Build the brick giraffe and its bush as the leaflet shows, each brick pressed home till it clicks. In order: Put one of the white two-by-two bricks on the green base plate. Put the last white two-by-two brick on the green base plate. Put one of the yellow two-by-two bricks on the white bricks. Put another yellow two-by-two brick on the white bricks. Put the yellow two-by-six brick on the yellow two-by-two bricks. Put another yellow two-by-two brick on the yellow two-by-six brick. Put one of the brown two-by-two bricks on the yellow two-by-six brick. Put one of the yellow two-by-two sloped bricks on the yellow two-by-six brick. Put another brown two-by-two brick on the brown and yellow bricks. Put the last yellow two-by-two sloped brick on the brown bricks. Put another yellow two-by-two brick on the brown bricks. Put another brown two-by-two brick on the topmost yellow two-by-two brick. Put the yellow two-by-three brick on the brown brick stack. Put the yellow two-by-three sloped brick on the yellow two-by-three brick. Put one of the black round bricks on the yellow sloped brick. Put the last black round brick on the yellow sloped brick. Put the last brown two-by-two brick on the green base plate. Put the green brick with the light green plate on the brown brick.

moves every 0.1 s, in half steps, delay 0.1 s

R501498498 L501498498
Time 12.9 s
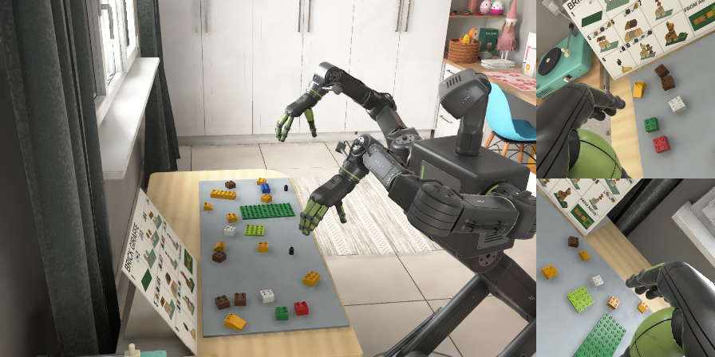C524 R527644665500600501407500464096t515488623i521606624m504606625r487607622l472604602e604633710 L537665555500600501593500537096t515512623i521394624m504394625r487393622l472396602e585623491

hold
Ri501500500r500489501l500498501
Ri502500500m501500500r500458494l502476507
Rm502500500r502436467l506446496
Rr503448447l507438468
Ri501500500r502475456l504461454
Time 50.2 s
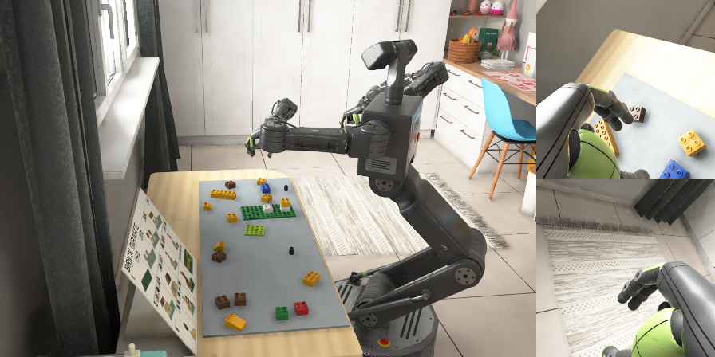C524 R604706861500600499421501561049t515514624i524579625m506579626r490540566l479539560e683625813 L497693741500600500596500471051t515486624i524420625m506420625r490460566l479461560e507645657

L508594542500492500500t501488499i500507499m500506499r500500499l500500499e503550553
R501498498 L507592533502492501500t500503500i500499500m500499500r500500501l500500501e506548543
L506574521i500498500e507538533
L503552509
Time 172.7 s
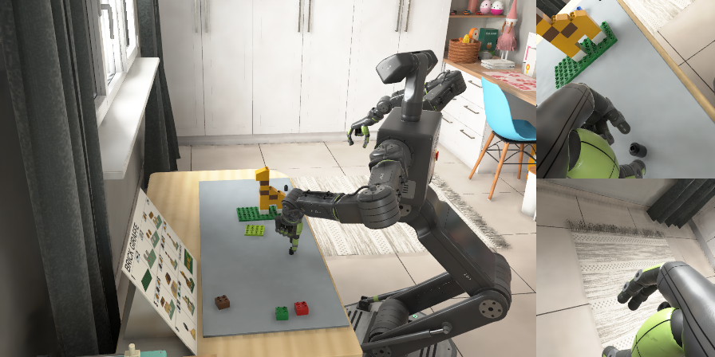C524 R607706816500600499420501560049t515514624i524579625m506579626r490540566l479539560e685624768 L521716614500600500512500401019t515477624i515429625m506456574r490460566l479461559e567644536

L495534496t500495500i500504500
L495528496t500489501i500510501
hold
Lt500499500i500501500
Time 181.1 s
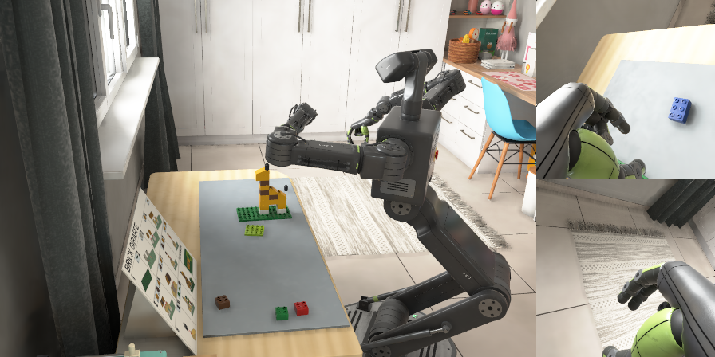C524 R606706816500600499420501560049t515514624i524579625m506579626r490540566l479539560e685624768 L514684713498600501586502449019t515477624i515429625m506456572r490460566l478461559e512641626

L527568564498494499500m500500502
L526574560501494498500e522536573
L523576557501494498500e524536566
L521578550500494500500
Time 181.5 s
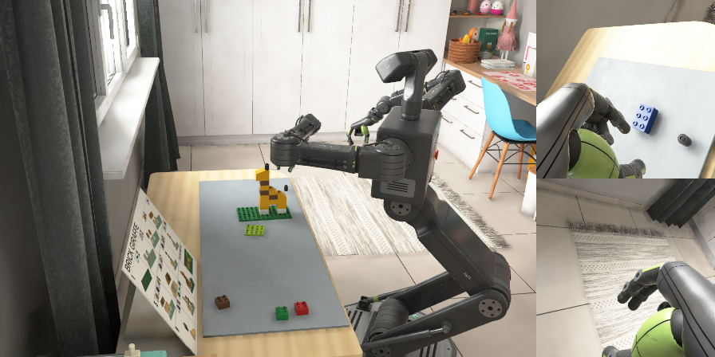C524 R606706816500600499420501560049t515514624i524579625m506579626r490540566l479539560e685624768 L520701727500600500588500453019t515477624i515429625m506456574r490459566l479461559e516649642

L517578541500494500500
L514566525
L507546512
L501524502
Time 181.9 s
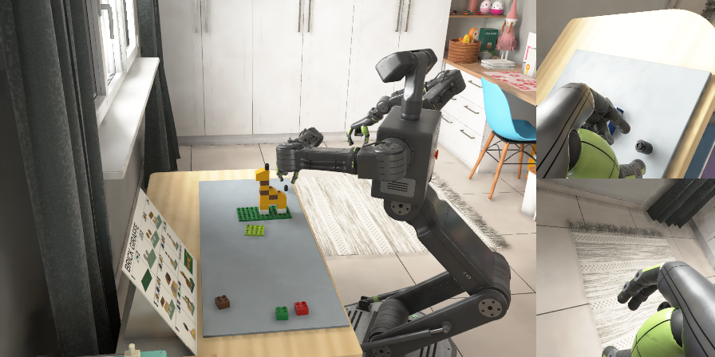C524 R606706816500600499420501560049t515514624i524579625m506579626r490540566l479539560e685623768 L522715733500600499589500455019t515477624i515429625m506456574r490459566l479461559e521658649

Le503512503
hold
hold
hold
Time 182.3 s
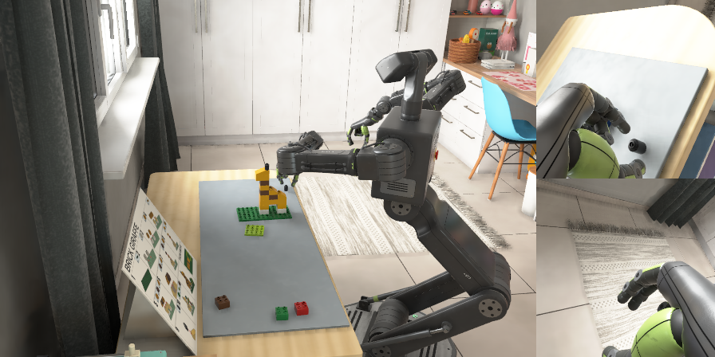C524 R606706816500600499420501560049t515514624i524579625m506579626r490540566l479539560e685624768 L522716733500600500589500455019t515477624i515429625m506456574r490459566l479461559e521660649

hold
L499514498e504522499
L497528497t500495500i500505500e509542498
L497524497t500489500i500511500e507532498
L498508499i500511500
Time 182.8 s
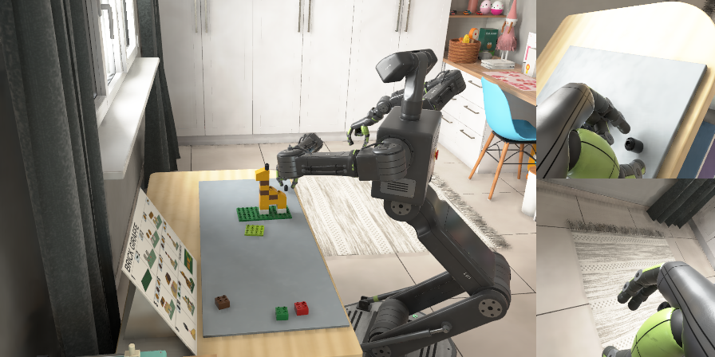C524 R606706816500600499420501560049t515514624i524579625m506579626r490540566l479539560e685623768 L522720733500600500589500455016t515474624i515431625m506456574r490459566l479461559e522665648

Lt500499500i500502500
L501496498t501494498i501506498m500500499r500500499l500500499
Lt501489497i502511496m500500497r500500497l501500497
L501494498t501486496i502513496
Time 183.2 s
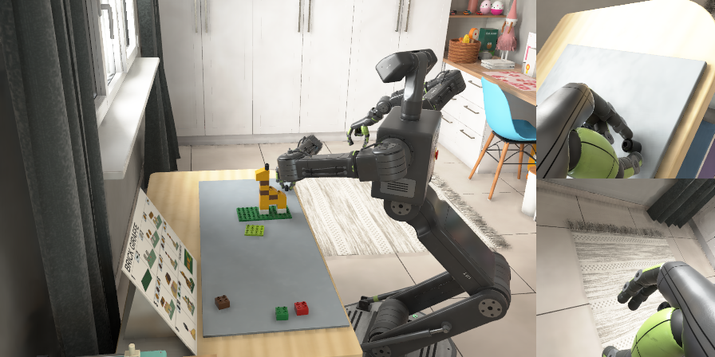C524 R606706816500600499420501560049t515514624i524579625m506579626r490540566l479539560e685624768 L522720733500600500589500455004t515467623i516439625m506456574r490459565l478461559e522665648

L501484498m500500497r500500497
L499472498m500500497r500500497l500500498
L497460491m500500497l500500498
L494452486m500500497r500500497l500499498
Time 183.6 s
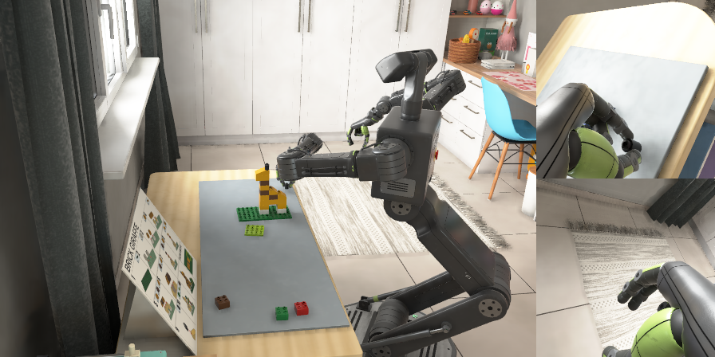C524 R606706816500600499420501560049t515514624i524579625m506579626r490540566l479539560e685624768 L522716733500600500589500455003t515466623i516440625m506456570r490460561l479461555e521663648

L495468488m500500497r500500497l500499498
hold
L501498498m500500497r500499497l500499498
hold
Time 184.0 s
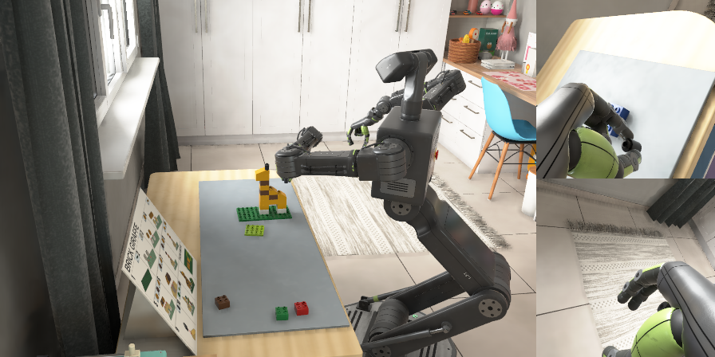C524 R606706816500600499420501560049t515514624i524579625m506579626r490540566l479539560e685624768 L521711731500600500589500455003t515466623i516440625m506456566r490460558l479460553e520661646

L499494498m500500497l500499498
L497476491500498500500m500499498r499499499
L491454481500494500500
L484430464500490500500e485460481
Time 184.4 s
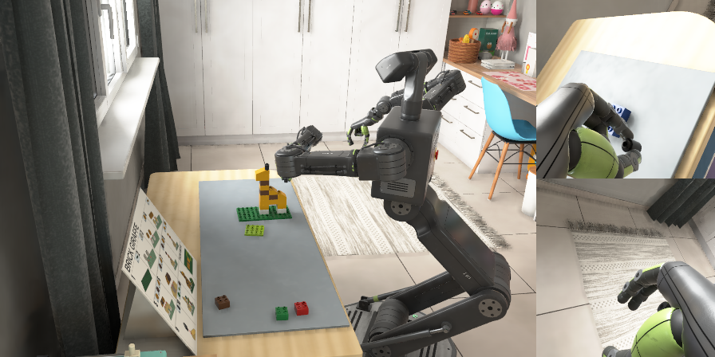C524 R606706816500600499420501560049t515514624i524579625m506579626r490540566l479539560e685624768 L520708730500600500590500456003t515466623i516440625m506455563r490458556l478458551e519659645

L475412449500488500500e480450469
L470410439500486500500e479452458
L467414434500486500500e481456453
Re502506501 L467416430499486502500
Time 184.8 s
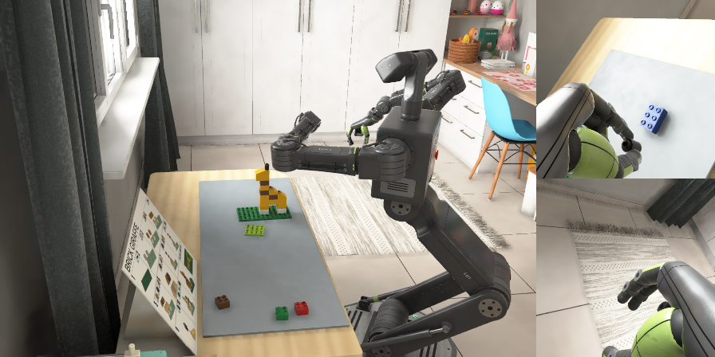C524 R606706816500600499420501560049t515514624i524579625m506579626r490540566l479539560e685623768 L515690719500600500594501465003t515466623i516440625m506455563r490458556l478458551e514649636

L465420427499486502500
L464428423500486500500e488450436
L462436418500486500500e492440429
L460456409498484499500e497440418
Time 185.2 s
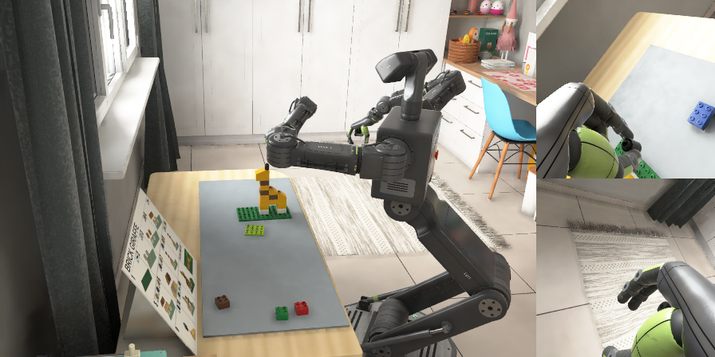C524 R606706816500600498420501560049t515514624i524579625m506579626r490540566l479539560e685624768 L508673703498600501597502475003t515466623i516440625m506455563r490458556l478458551e511638621

L463478408498486499500e500462415
L473504429500492500500
L487524459
L495522482
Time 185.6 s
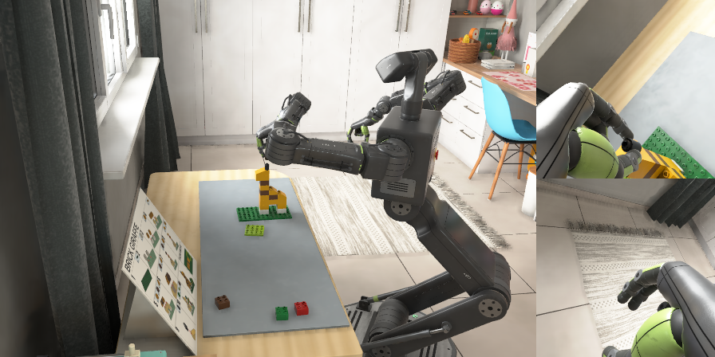C524 R606706816500600499420501560049t515514624i524579625m506579626r490540566l479539560e685624768 L501671687498600501598502482003t515466623i516440625m506455563r490458556l478458551e511635607

hold
hold
L501498498
hold
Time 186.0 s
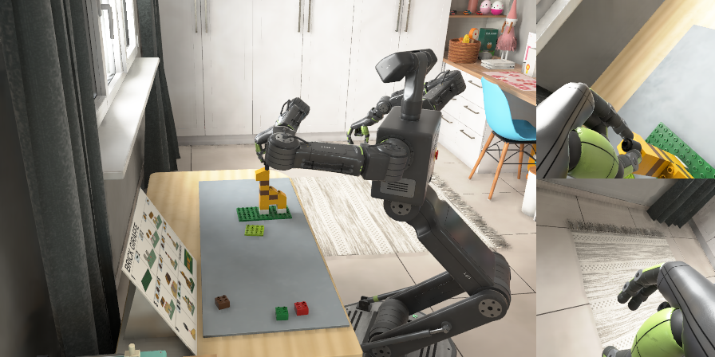C524 R606706816500600499420501560049t515514624i524579625m506579626r490540566l479539560e685624768 L501673686498600500598502482003t515466623i516440625m506455563r490458556l478458551e511636606

L502502494
L505506491502500499500
L502508492
L499506496
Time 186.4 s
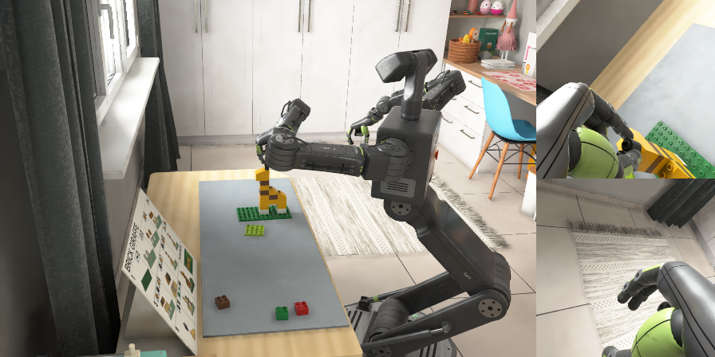C524 R606706816500600499420501560049t515514624i524579625m506579626r490540566l479539560e685624768 L501674685499600501598501483003t515466623i516440625m506455563r490458556l478458551e511637605

Lt503489496r500499499
L499500498
L501500496
L503500497
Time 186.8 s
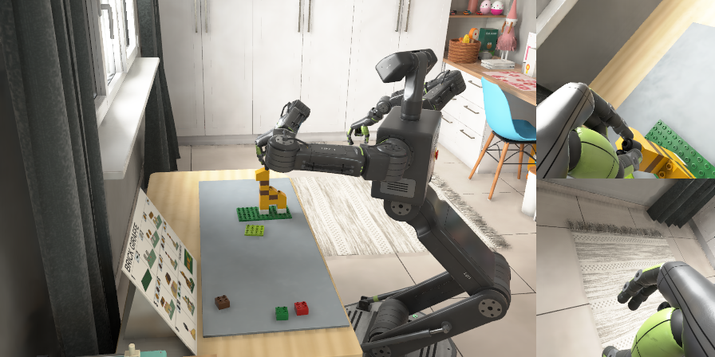C524 R606706816500600499420501560049t515514624i524579625m506579626r490540566l479539560e685624768 L501675684499600501598501482003t516466623i516440625m506455563r490457556l478458551e511637604

L502500501
L499500502t501489497
L498500499
L497500497
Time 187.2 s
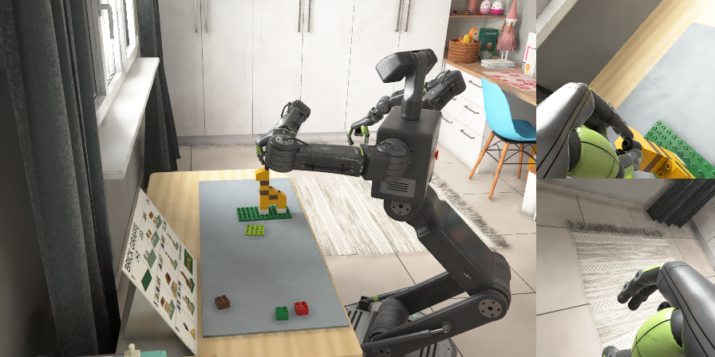C524 R606706816500600499420501560049t515514624i524579625m506579626r490540566l479539560e685624768 L501675685499600501598501482003t516466623i516440625m506455563r490457556l478458551e511637605

hold
L499502498
L501506498
L501510498
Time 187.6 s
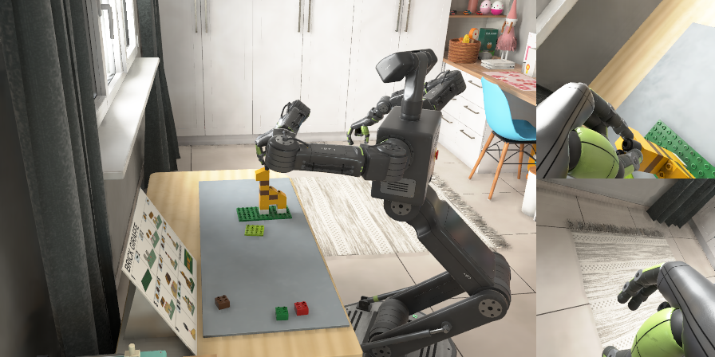C524 R607706816500600499420501560049t515514624i524579625m506579626r490540566l479539560e685624768 L501675685499600502598502482003t516466623i516441625m506455563r490457556l478458551e511637605

hold
hold
L497500495506500493500
L494496492514500489500
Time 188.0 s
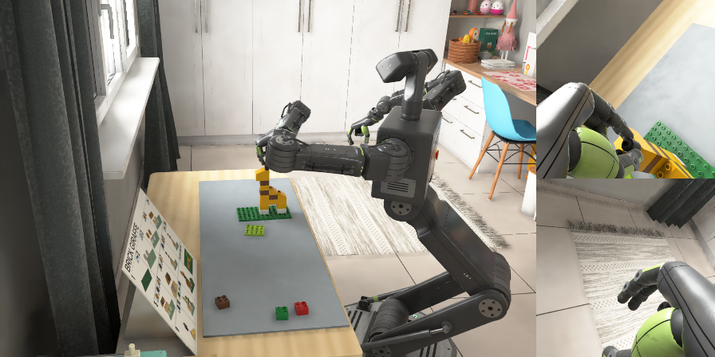C524 R607706816500600499420501560049t515514624i524579625m506579626r490540566l479539560e685624768 L501675685500600503598501482003t516466624i516441625m506455563r490457556l478458551e511638604

L494500492
L498504493505500497500t500488496
L501504496
L501504498500500500500
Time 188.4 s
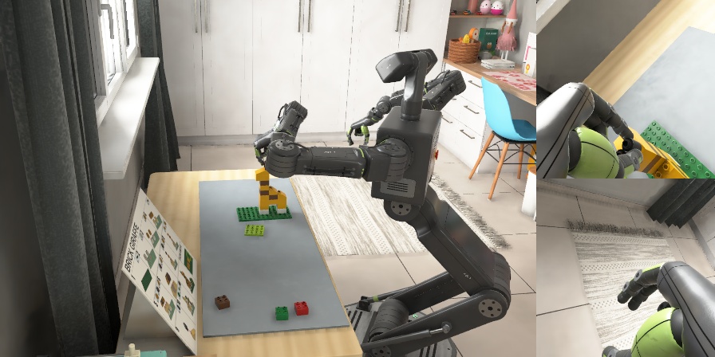C524 R607706816500600499420501560049t515514624i524579625m506579626r490540566l479539560e685624768 L501675684503600509598498482003t516466623i516440625m506455563r490457556l478458551e512640600

L499502498500502500500
L497502495500504500500
L502502494
L504502495
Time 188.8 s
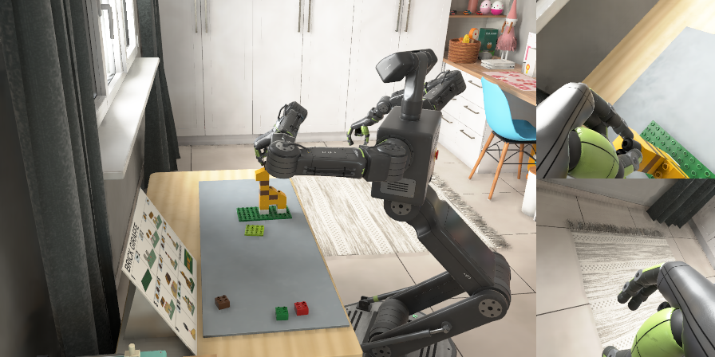C524 R607706816500600499420501560049t515514624i524579625m506579626r490540566l479539560e685624768 L501675684503600508598499481003t516466623i516440625m506455563r490457556l478458551e512640600

L502502501500496500500
L499502504500492500500
L496502501
L495502496
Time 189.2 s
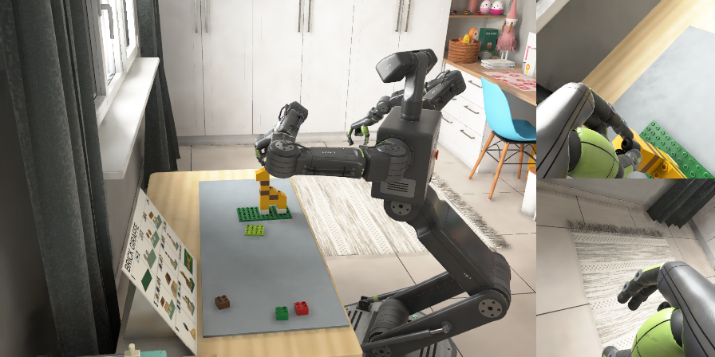C524 R607706816500600499420501560049t515514624i524579625m506579626r490540566l479539560e685624768 L501675684503600509599499484003t515466623i516440625m506455563r490457556l478458551e512640601

L497504495
L501504498500502500500
L501508498
L499510498500502500500
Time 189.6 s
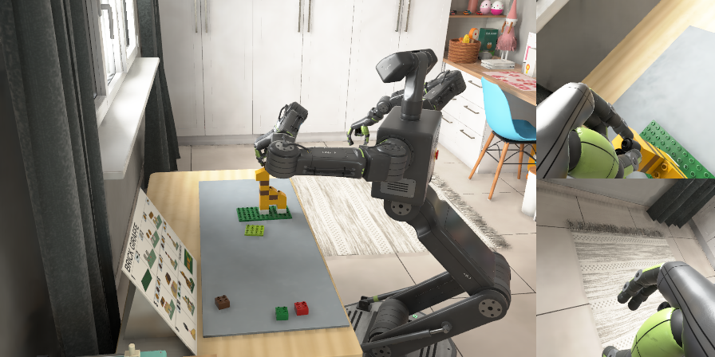C524 R606706816500600499420501560049t515514624i524579625m506579626r490540566l479539560e685624768 L501676684503600509599499483003t515466623i516440625m506455563r490457556l478458551e512640600

hold
hold
L499508498
hold
Lt501485495i502515494r500500501
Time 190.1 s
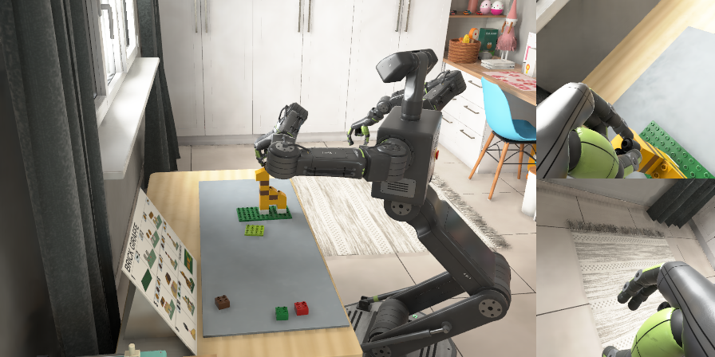C524 R607706816500600499420501560049t515514624i524579625m506579626r490540566l479539560e685624768 L501676684502600509598499482003t515466623i516440625m506455563r490457556l478458551e512640600

L499510498t503474489i505525488m500500501l500500501
Lt503476490i505524489
L501506498t500492498i501508498m500501500r500500499l501500500
L501502498t500502500i500498500m500500499l500500499
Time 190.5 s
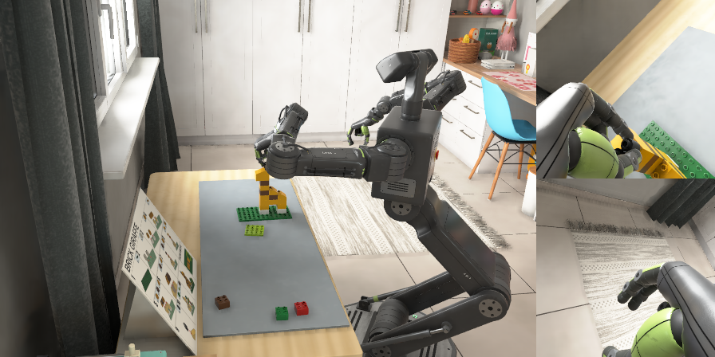C524 R607706816500600499420501560049t515514624i524579625m506579626r490540566l479539560e685624768 L501676684502600509598499482003t515466623i516441624m506455564r490458556l478458551e512640600

L501500498t500504500i500496500
L501496498t500500499i500499500
L501482498t500501500i500499500
L498466499t500507501i500494501m500500502r500501502l501500501e501478502
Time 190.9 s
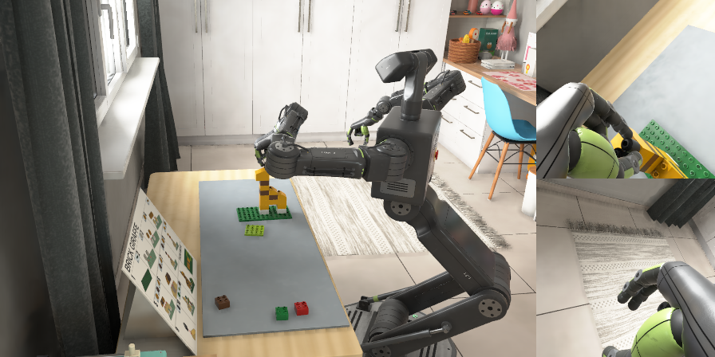C524 R606706816500600499420501560049t515514624i524579625m506579626r490540566l479539560e685624768 L501675684503600508598498482006t515468623i516438625m507455563r490458555l478458551e512640601

L498450499t500508501i500493500m500503504r500501506l501503503e503468505
L501444498t500507501i499493501m500501507r500501505l500501504
L501462498t500504500m500500506l501503504
Lm500500506r500500502l501501506
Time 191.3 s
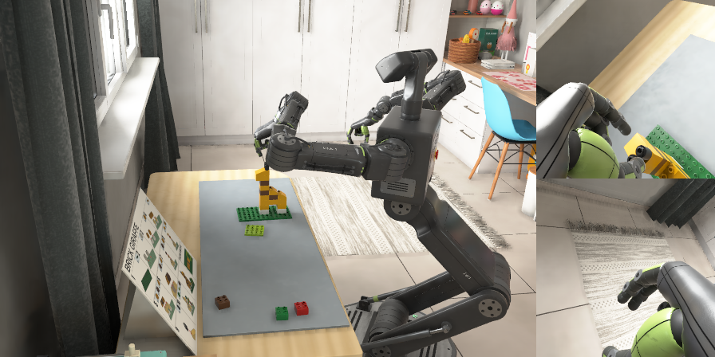C524 R606706816500600499420501560049t515514624i524579625m506579626r490540566l479539560e685624768 L501665684503600509598499482017t515476624i515430625m507457569r490459561l478460554e512634601

L499498498m500500505r500500502
Lr500500502
Lr500500502l500500501
Lt500504501i501495501m499500504r500500502
Lt500515503i502485502m499495523r500500502
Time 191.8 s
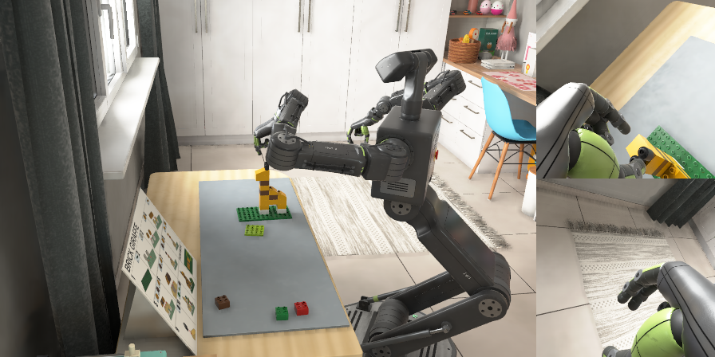C524 R606706816500600499420501560049t515514624i524579625m506579626r490540566l479539560e685624768 L501665684503600509598499482019t515477624i515429626m507457574r490459563l479462559e512634601

Lt500526501i504473500m498473544
Lt500529498i505475498m499449545r500501501
Lt500522497i506480497m499450528r500501501
Li505489497m503462508l500499501
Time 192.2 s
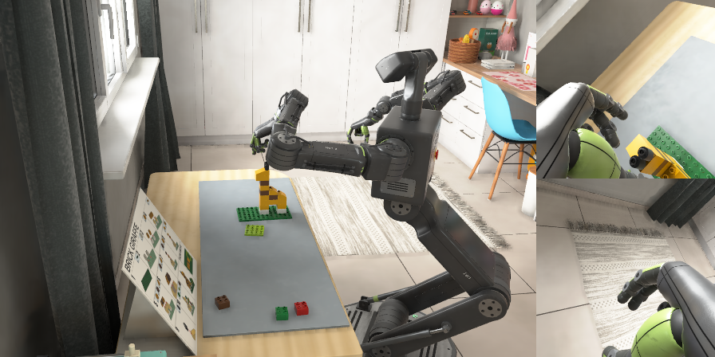C524 R606706816500600499420501560049t515514624i524579625m506579626r490540566l479539560e685624768 L501665684503600509598499482077t515504625i520402626m504422623r490460565l479462559e512634601

Li503495499m502480501
hold
Lm500496500
hold
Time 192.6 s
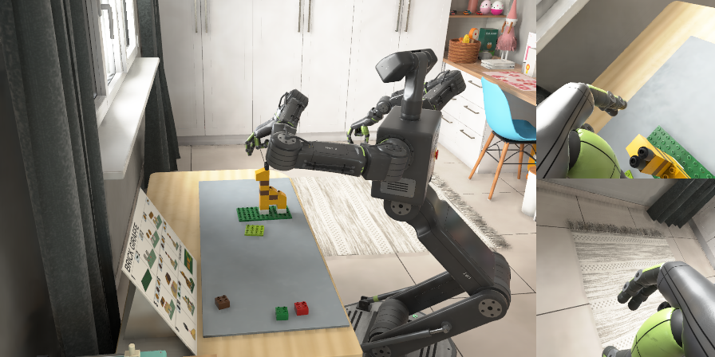C524 R606706816500600499420501560049t515514624i524579625m506579626r490540566l479539560e685624768 L501665684503600509598499482096t515512623i523395624m506394626r490460566l478461560e512634601

hold
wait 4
L496490478500498500500t500492501i500504501m500505499
L490484455500496500500t500483502i500512501m500512500
L482488426500492500500t500484501i500513501m500511500
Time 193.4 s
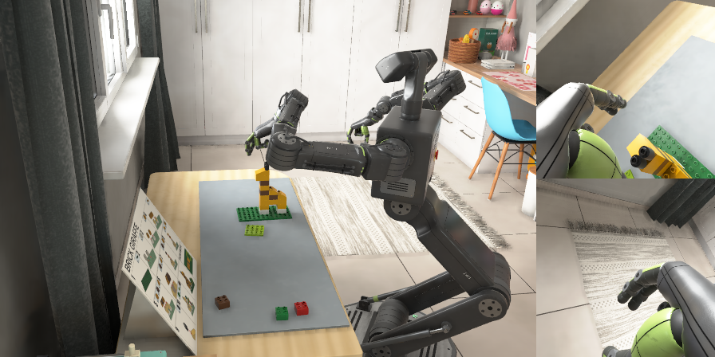C524 R606706816500600498420501560049t515514624i524579625m506579626r490540566l479539560e685624768 L500664681503600508599499483096t515508624i523397625m506396625r490460566l478461560e513634597

L478498404498488499500t500487500i500511500m500512500
L477508393498486499500t500489500i500511500m500512500
L477514393498486501500t500493500i500511500m500512500e534510412
L477518395496486501500t500497500i500505500
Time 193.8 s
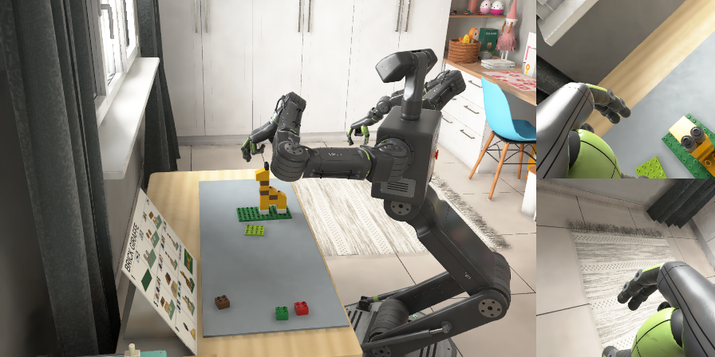C524 R606706816500600499420501560049t515514624i524579625m506579626r490540566l479539560e685624768 L496664661502600508600499492063t515490624i523413626m506412625r490460566l478461560e518637578

L477518395498486499500t501488499i500501500m500503499r500500499l501500499
L477524395498486499500t500497500i500504500m500504500r500500501
L477526395498488499500t501489499i500507499m500506499r500500499
L476528397498488499500t500503500i500504499m500503500r500500501
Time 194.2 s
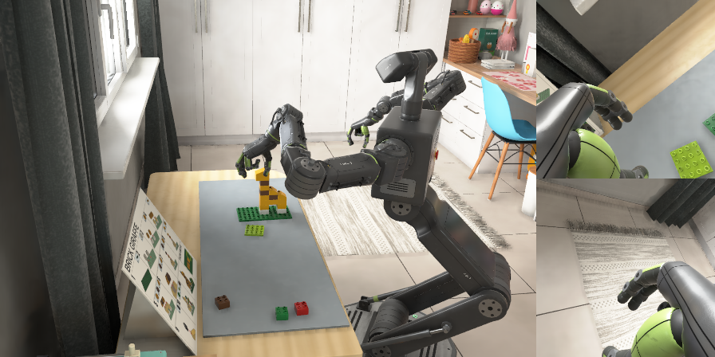C524 R607706816500600499420501560049t515514624i524579625m506579626r490540566l479539560e685624768 L491669638501600506600499503049t515483624i523419626m506419625r490460566l479461559e530641560

L476530397498486501500i500501500
L476532399496486501500
L476534399496486499500
L475536401498486499500
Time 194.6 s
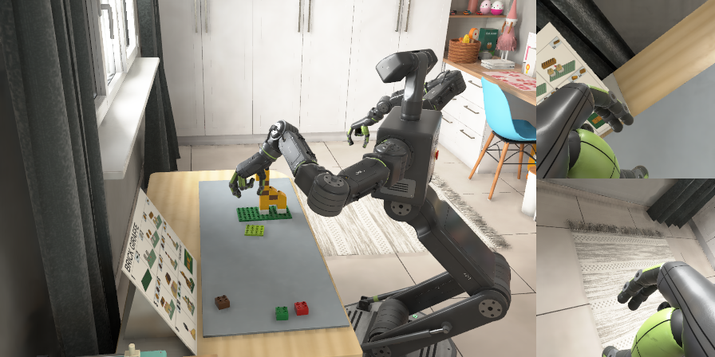C524 R607706816500600499420501560049t515514624i524579625m506579626r490540566l479539560e685624768 L486676616500600504599499513048t515485624i523421625m506421625r490460566l479461559e543645547

L477536401498486501500
L477538401498486501500
L477542401498486499500
L478544404498486499500
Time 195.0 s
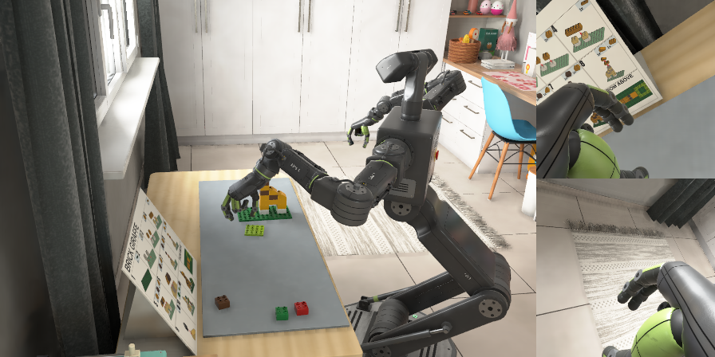C524 R607706816500600499420501560049t515514624i524579625m506579626r490540566l479539560e685624768 L481684594500600503597500523049t515485624i523421625m506421625r490460566l479461559e556646540

L478546406498486499500
L478548406498486501500
L478550406498486501500e524504488
L479552408498486499500
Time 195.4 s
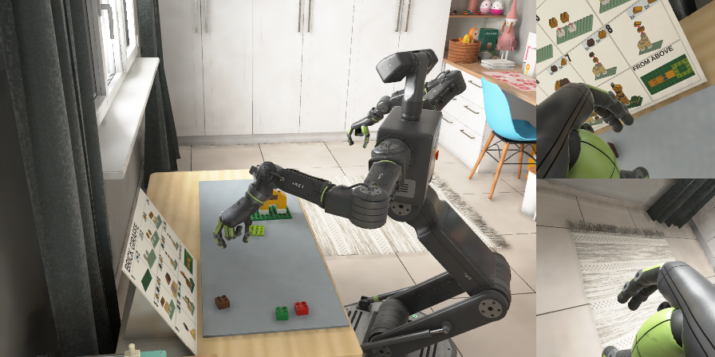C524 R607706816500600499420501560049t515514624i524579625m506579626r490540566l479539560e685624768 L476695573500600502594500533049t515485624i523422625m506421625r490460566l479461559e564645537

L478554412498486499500
L479562417496488501500
L480564425498492501500
L489558447
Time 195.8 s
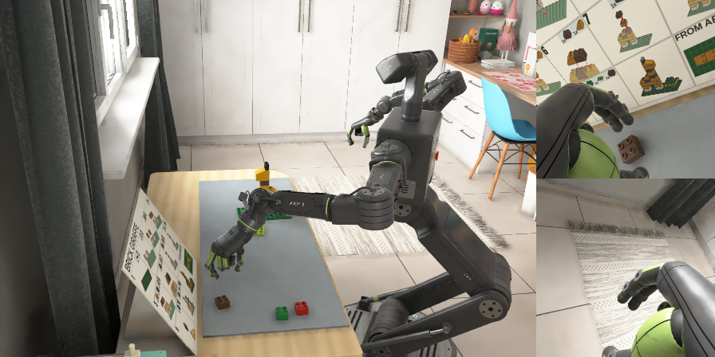C524 R607706816500600499420501560049t515514624i524579625m506579626r490540566l479539560e685625768 L472708554500600500591500542049t515485624i523422625m506421625r490460566l479461559e564646537

L495544469500498500500
L497524489
hold
hold
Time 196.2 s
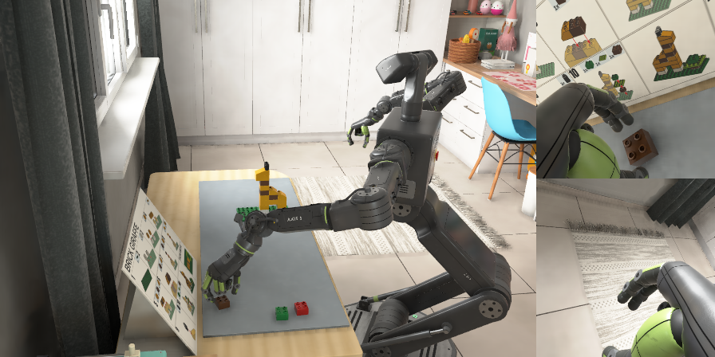C524 R607706816500600499420501560049t515514624i524579625m506579626r490540566l479539560e685625768 L471716548500600500590500543049t515485624i523422625m506421625r490460566l479461559e563646537

hold
L498500501
hold
L498506501
L496518499
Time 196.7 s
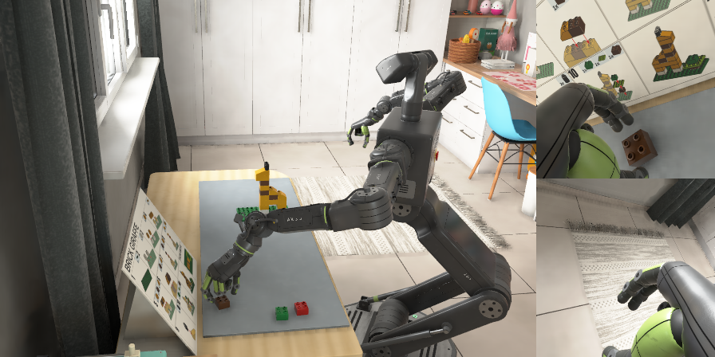C524 R607706816500600499420501560049t515514624i524579625m506579626r490540566l479539560e685625768 L471716548500600500590500543049t515485624i523422625m506421625r490460566l479461559e563646537

L496522499t500488500i500512500m500511500
L498514499
Lt500489500i500512500m501511500
L499498502t500498500
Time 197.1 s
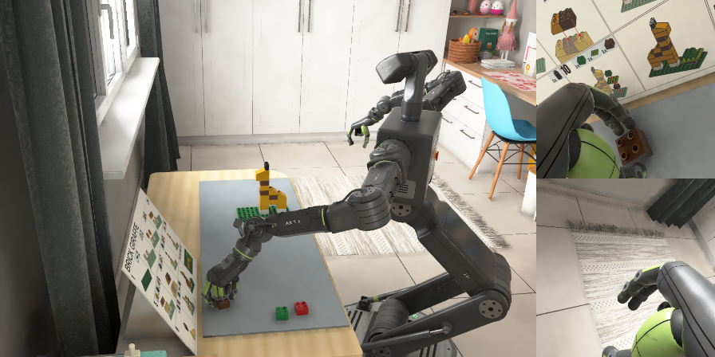C524 R607706816500600499420501560049t515514624i524579625m506579626r490540566l479539560e685625768 L470719547500600500590500543030t515476624i523431626m506431625r490460566l479461559e562646537

L499490502t500496499i500504499m500502499
L498478501t502481495i499510497m499508497r500500498l500500498
L499464504t503467487i498515494m499513494r500500497
L499454512t504464485i498517493m499515493l500500497
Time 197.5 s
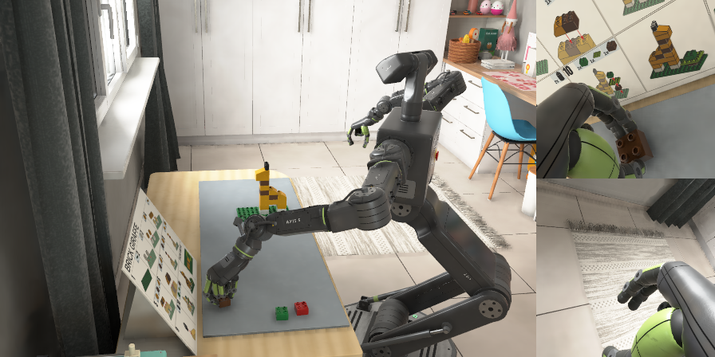C524 R607706816500600499420501560049t515514624i524579625m506579626r490540566l479539560e685625768 L470716548500600500590500543027t515475624i524434626m506433625r490460565l479461558e563646537

L500458515t504464485i497520493m499517493r500500497
Lt504465486r500500497l501500498
Lr500500497l501499498
L498500499t504467487i498520494r500500497l500499498
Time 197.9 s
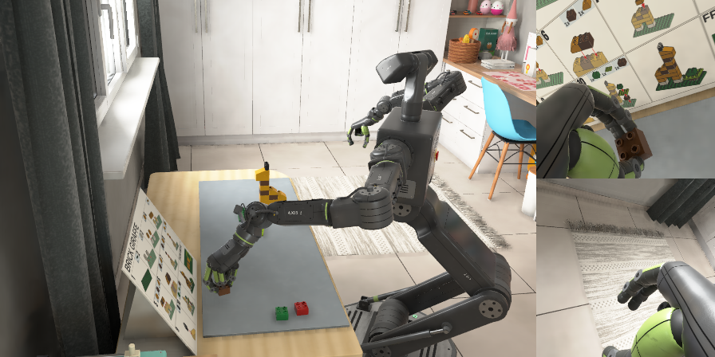C524 R607706816500600499420501560049t515514624i524579625m506579626r490540566l479539560e685625768 L471710550500600500590500543025t515473624i523433625m505433624r490460562l479461556e564645537

Lt504469488i498518494m500515494r500500497l500500498
L499492512500504500500t503473490i499516495m500513495l500500498
L499482531500508500500t502475492i499515496m500512496r500499498l500499498
L499476552500516500500t502476492i499514496m500511496l500499498
